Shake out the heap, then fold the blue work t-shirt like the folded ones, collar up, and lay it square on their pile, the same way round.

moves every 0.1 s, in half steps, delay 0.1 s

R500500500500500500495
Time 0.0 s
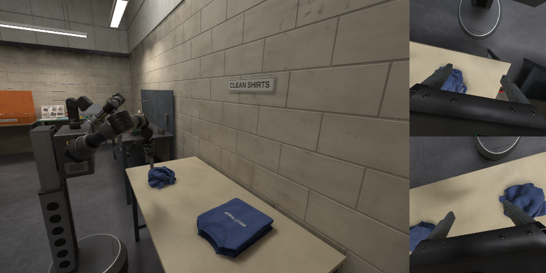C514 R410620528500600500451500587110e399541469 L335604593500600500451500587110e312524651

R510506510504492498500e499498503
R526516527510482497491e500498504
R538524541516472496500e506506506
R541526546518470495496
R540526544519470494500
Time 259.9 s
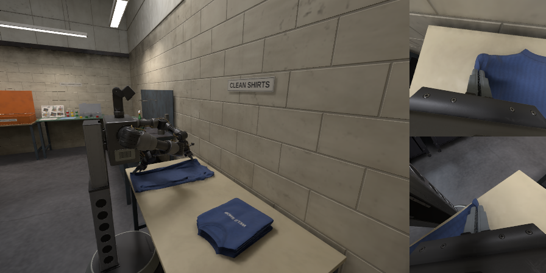C514 R348673612428569506496487599004e448607574 L469668682536584540548520415003e397578679

R509498484507500505500 L517500468513500507500
R510498481508500507500 L518500467513500507500
R510498481507500505500 L517500468511500508500
R508500482509500504500 L516502471511500508500
R509500484509500504500 L514504472512500505500
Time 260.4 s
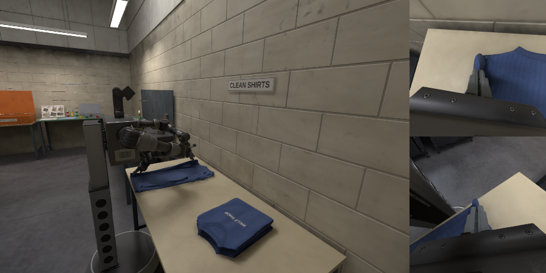C514 R350673608426566511496480598004e453610568 L473668675532582548547530417003e406580667

R511502483507500505500 L516506471512500505500
R510504481507500505500 L518506470510500506500
R508506482506500503500 L516508471510500506500
R507506484506500503500 L515512473509500504500
R508508486506500503500 L515514473509500504500
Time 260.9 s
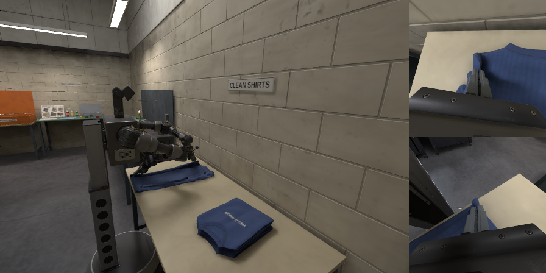C514 R352674604423562515497474596004e457613561 L476670668528579555545540420003e412584653

R508510486505500504500 L515516473506500503500
R508510486505500504500 L514518472506500503500
R506512485504500503500 L514520476505500502500
R505514488504500503500 L512522480504500503500
R502510492503500501500 L508516489503500501500
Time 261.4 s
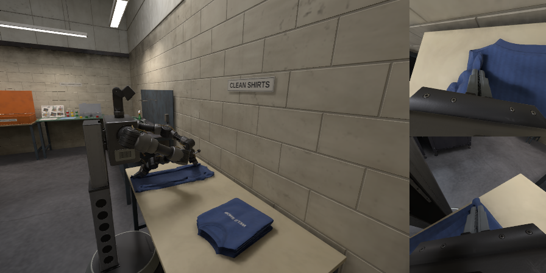C514 R354676600422560517498470595004e459616555 L480675661526577559544545422003e415590640

hold
hold
hold
hold
hold
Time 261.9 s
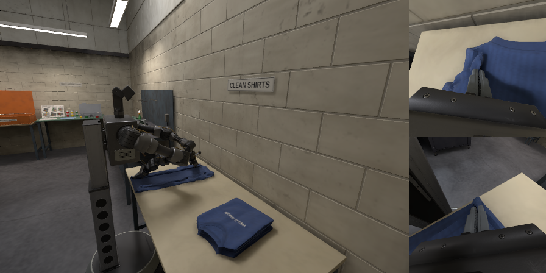C514 R354677600421559518498469595004e459617554 L481676660525576559544546423003e415591638

hold
R502500499
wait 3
R501502497 L501502497
R502504495500500500510 L501502497500500500511
R502502495 L502502495
R502500495500500500522 L503498496500500500523
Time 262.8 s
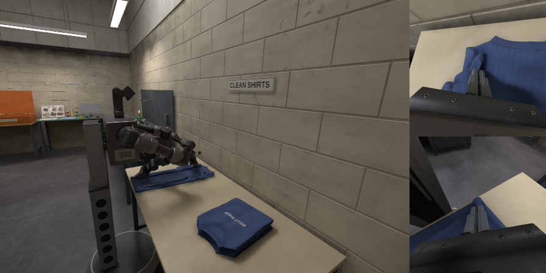C514 R355677599421559518498469595013e459617553 L481677660525576559544546423014e415592638

R503496496 L502498495
R504494495 L502494495
R512490493 L500486484
R521484493 L497476474
R530476493e526470488 L492468473
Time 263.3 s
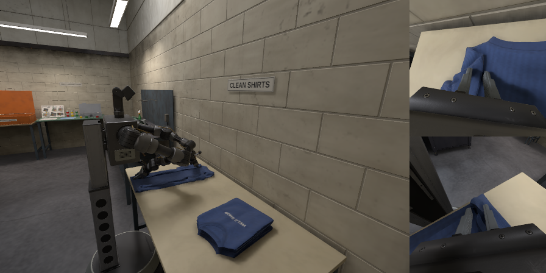C514 R357676598422559518498469595026e462615552 L481674657526576559544545422026e416590637

R535472492499500498504e528462489 L486466478498500501505
R542464493493500495500e530446500 L478460489488498500500
R545456496484500493503 L471454498476496497509
R554444498478500489500 L464446509469496497500e475432605
R559440500477500487500 L456444515466496496500e467418610
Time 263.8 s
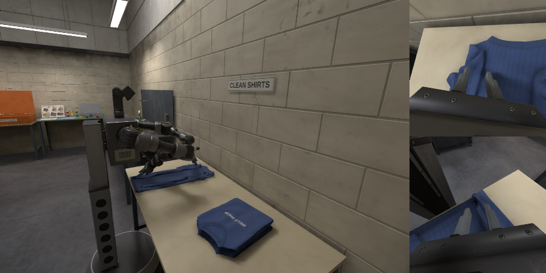C514 R368666596424564513497477597032e469601552 L476664654526583550546535418035e414579650

R561444499478504485500 L453456519467496498500e461428599
R560456497477508483503e510448506 L456472520469496501505e459446584
R559466495479512482500e514424504 L461486521472496504500e459468575
R559474495478516480500 L462494523473498505500e458484569
R561476494480520479500e505440509 L463496527475498505500e453492569
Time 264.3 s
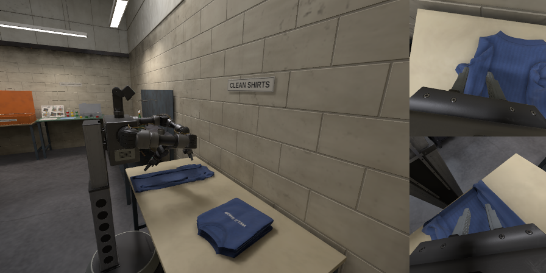C514 R383655595435576506503495600035e473581553 L466657659524593529548514413040e404567671

R561478494479520478504e507438496 L461496533475498505504
R564482492481520478500e507434496 L460498536477498504500
R564482492481518478500 L462496535477498504500
R540490494486512487500 L473502522
R517494498 L490500510494500501500
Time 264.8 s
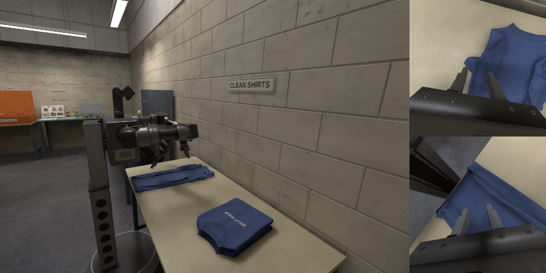C514 R397651594449586501519509598039e474567553 L457656667521597512549500413044e392567685

R504500498
hold
hold
hold
L498500501
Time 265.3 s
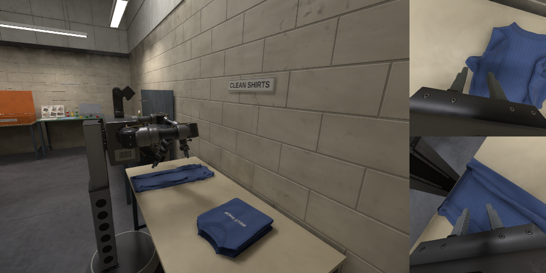C514 R398651593450586501519510598039e474567552 L457656667521597512549500413044e392567686

R496500502 L498500501
L498500501
hold
hold
L499526510
L498552522500500500497
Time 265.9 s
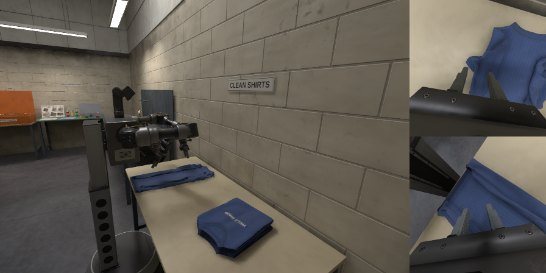C514 R397651594450586501519510598039e474567553 L456657667521597512549500413044e392568686

L496572530
L498568529
L496544518
L499516507
L500500500
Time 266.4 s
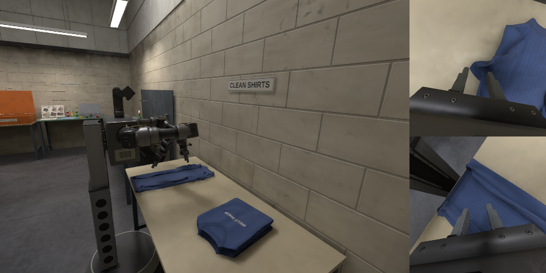C514 R397651594450586501519510598039e474567553 L456670673521597511549500413041e391576687

hold
hold
R500500500
hold
hold
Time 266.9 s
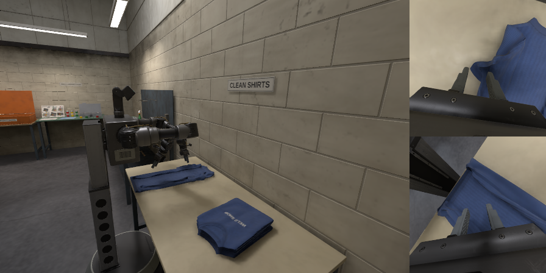C514 R397651594450586501519510598039e474567553 L456670673521597512549500413041e391576687

hold
hold
L502500499
L501498497
L501498497
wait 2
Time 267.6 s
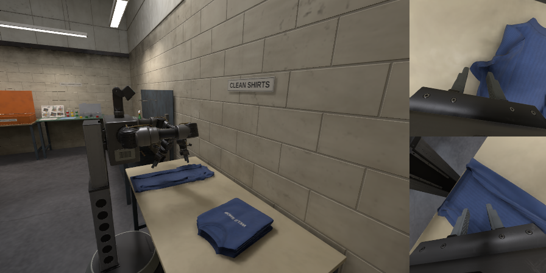C514 R397651594450586501519510598039e474567553 L456670672521597512549500413041e391576687

L497528504
L498554508
L495558507
L499540503
L500526500
L499520498
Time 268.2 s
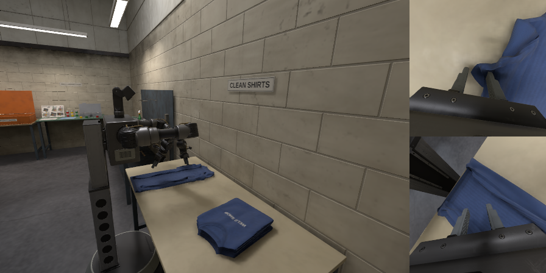C514 R397651594450586501519510598039e474567553 L456680674521597511549500413041e391583685

L500512500
hold
L500508500500500500489
hold
L499508498501500502500
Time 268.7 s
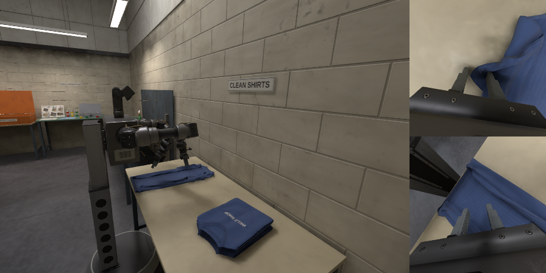C514 R397651593450586501519510598039e474567553 L456681674522597511549499413039e391584685

hold
L498508501
hold
L498508501501500502490
hold
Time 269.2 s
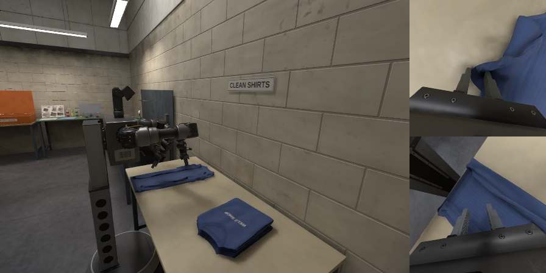C514 R397651593450586501519510598039e474567553 L456681673522597511549499413023e392584685

L498508501
hold
L498508501501500502490
hold
L498508501
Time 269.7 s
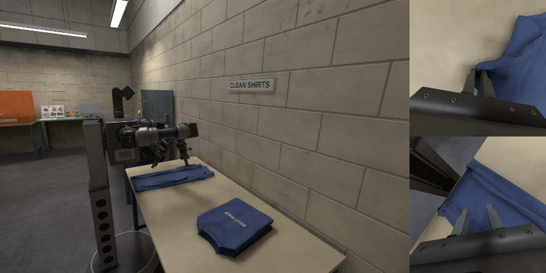C514 R397651593450586501519510598039e474567553 L456681673522597511549499413011e392584685

hold
L498508501500500500495
L498508501500500500495
hold
hold
